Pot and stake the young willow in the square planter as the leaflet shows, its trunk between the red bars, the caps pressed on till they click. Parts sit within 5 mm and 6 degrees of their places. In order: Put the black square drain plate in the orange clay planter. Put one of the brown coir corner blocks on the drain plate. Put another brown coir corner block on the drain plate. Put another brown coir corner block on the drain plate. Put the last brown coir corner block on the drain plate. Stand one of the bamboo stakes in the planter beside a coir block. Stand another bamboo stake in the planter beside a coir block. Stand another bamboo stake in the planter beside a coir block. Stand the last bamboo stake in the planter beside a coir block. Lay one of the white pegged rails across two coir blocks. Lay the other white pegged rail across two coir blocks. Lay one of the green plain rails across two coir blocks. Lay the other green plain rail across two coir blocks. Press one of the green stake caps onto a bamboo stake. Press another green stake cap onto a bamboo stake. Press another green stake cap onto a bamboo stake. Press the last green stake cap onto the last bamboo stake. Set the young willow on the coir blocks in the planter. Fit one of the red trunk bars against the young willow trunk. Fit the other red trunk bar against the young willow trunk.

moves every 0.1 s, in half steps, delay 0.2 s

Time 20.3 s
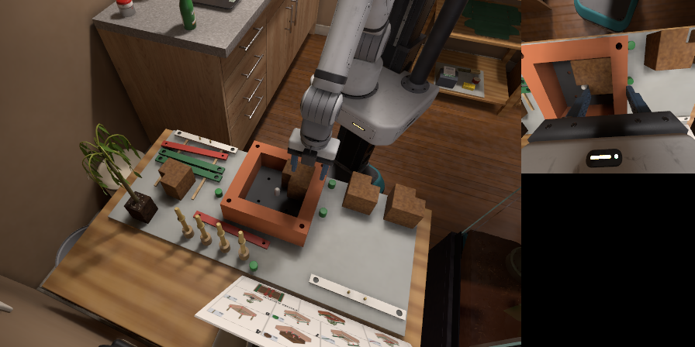C555 R532662366500600499593500464066e558534422

R612498520
R612508520
R599518517
R578530514
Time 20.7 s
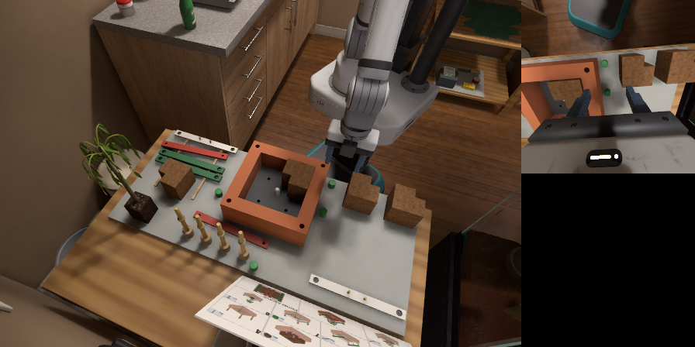C555 R555661370499600499593500464066e567531428

R552536508501502498500
R528532504
R512522502
hold
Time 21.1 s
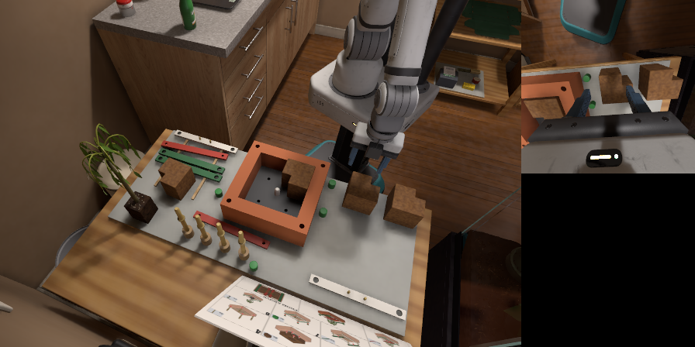C555 R567667371499600500593500463066e571532424

R500502500
hold
hold
hold
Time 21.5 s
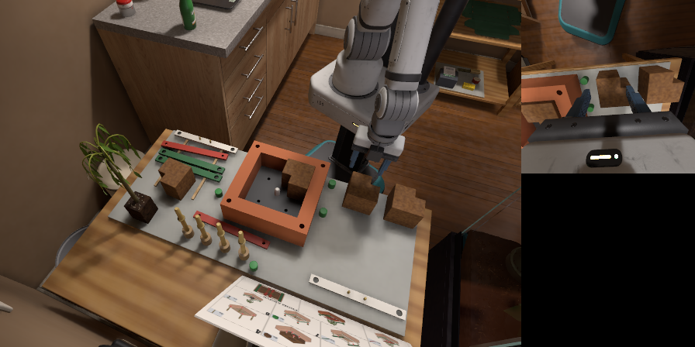C555 R568669372500600500593500463066e571532422

R500508500
R500520500
R500536500
R500544500
R500542500
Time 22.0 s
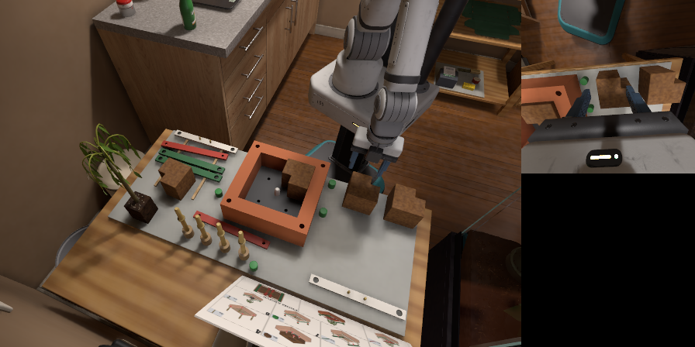C555 R568671372500600500593500463066e571534419

R502534501
R502524501
R500516500
hold
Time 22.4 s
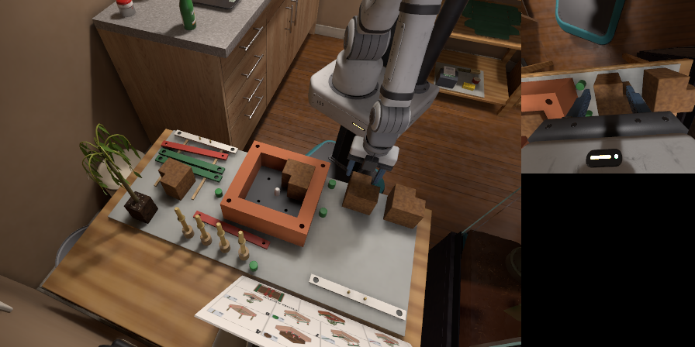C555 R568680372500600500593500463066e571538411

R500502500
hold
R500500500500500500460
R500500500500500500460
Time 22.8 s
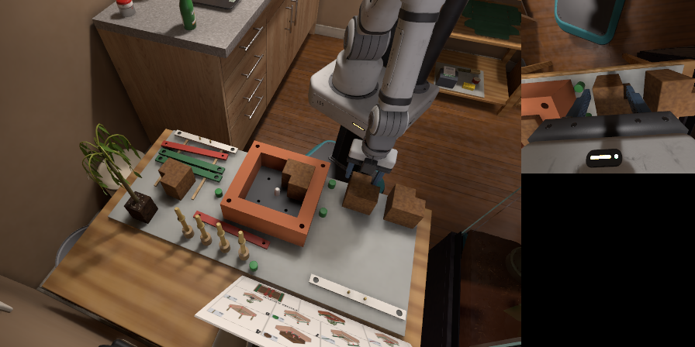C555 R568681372500600500593500463066e571538410

R499500502500500500460
R499500502500500500460
R500500500500500500490
R500500500500500500490
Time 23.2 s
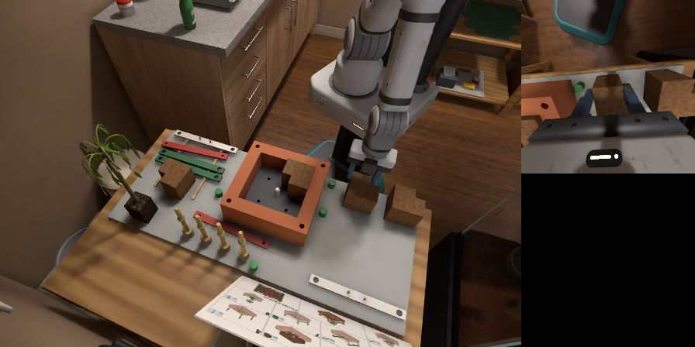C555 R568681372500600500593500463055e570538410

R500500500500500500490
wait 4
R500484500
R497466500
R486438499
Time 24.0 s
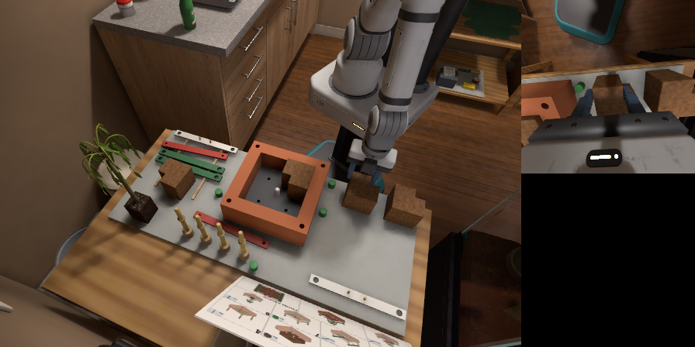C555 R568680372500600500593500463055e571538411

R470416499
R448408497
R428416494
R412430492
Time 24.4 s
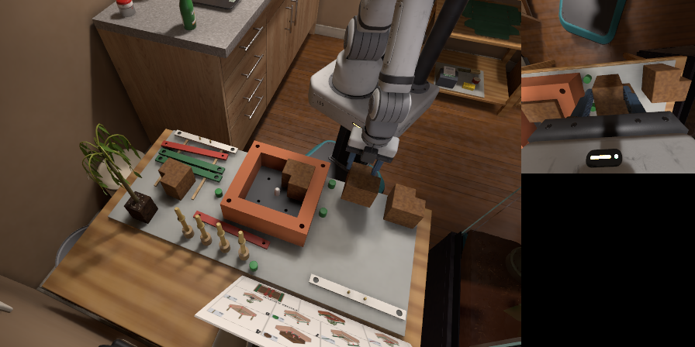C555 R562665372500600500593500463055e569531426

R402440491
R395452494
R391460493
R389468491
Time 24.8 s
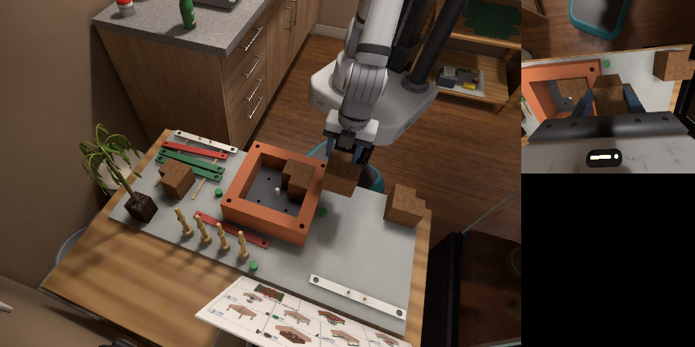C555 R542652370501600500593499463055e565529433

R387472492
R385478490
R385486490
R387496492
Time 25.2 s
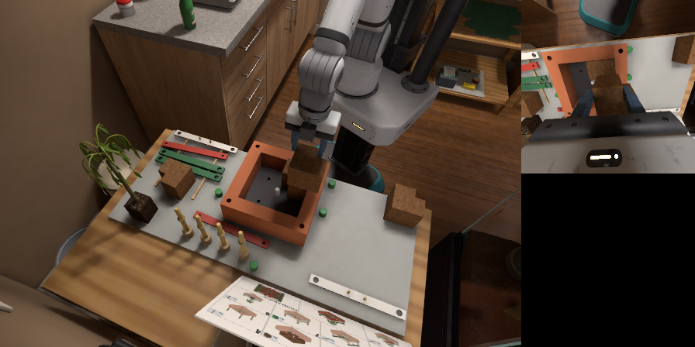C555 R520646369501600500593499463055e557531432

R391510493
R411528493499498502500
R435542495
R464542497
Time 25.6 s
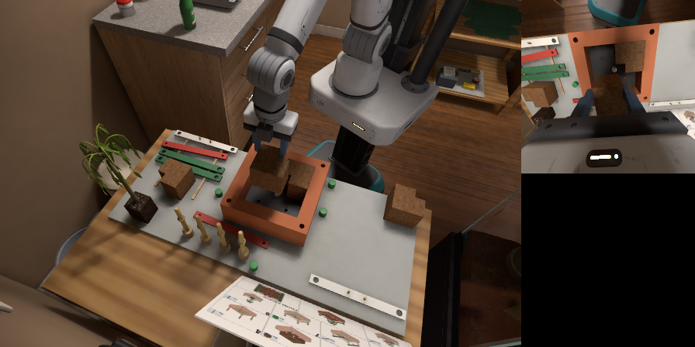C555 R498647368501600500593499463055e546535426

R487530500
R497516500
hold
R500500500
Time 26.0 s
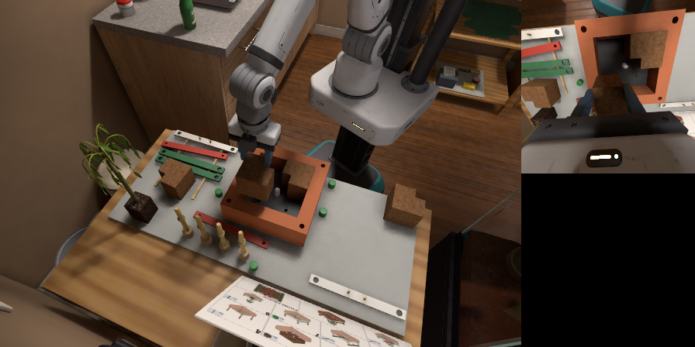C555 R493654367500600500593500464055e542538422

hold
hold
R502506501500502500500
R504512501
R504516501
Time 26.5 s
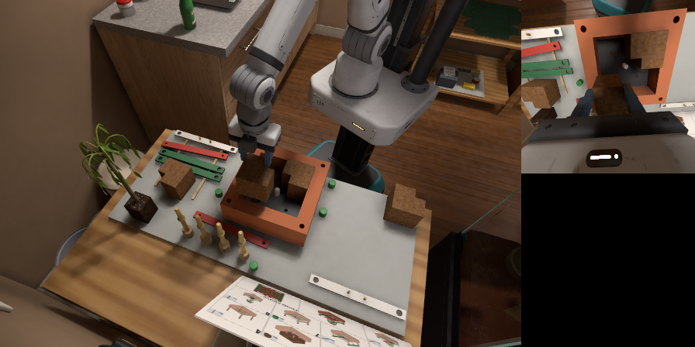C555 R493655367500600500593500463055e541538422

R502514501
R500514500
R500512500
R500514500
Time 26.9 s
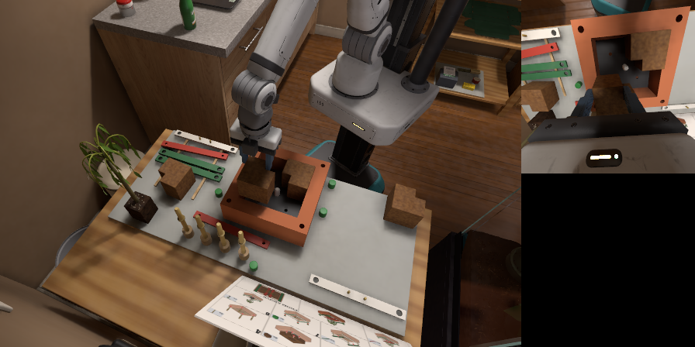C555 R494658367500600500593500463055e540539421

R500516500
R498526499
R498536499
R497542500
